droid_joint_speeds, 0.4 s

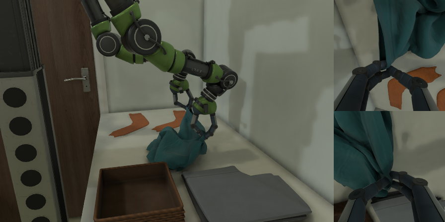R joints -7 23 48 16 -108 25, 506 -143 102, 0 0 -100, 95 -31 0, 0, tips 0 -7 142, 12 9 145, -12 8 145. L joints -17 14 70 -7 -107 -2, 534 111 143, 30 0 -95, -89 35 -29, 0, tips 0 2 140, 12 -7 145, -12 -2 143. Torso joints 839. Base. Camera 104 -965 469, 28 92 -28, 95 -30 -3

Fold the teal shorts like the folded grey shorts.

[-0.01, -0.08, 0.17, -0.02, -0.03, 0.01, 1.00, 0.000, 0.000, 0.000, 0.000, 0.000, 0.000, 0.000, 0.000, 0.000, 0.01, -0.03, 0.07, 0.01, 0.00, 0.02, 1.00, 0.000, 0.000, 0.000, 0.000, 0.000, 0.000, 0.000, 0.000, 0.000, 0.000, 0.000, 0.000, 0.000]
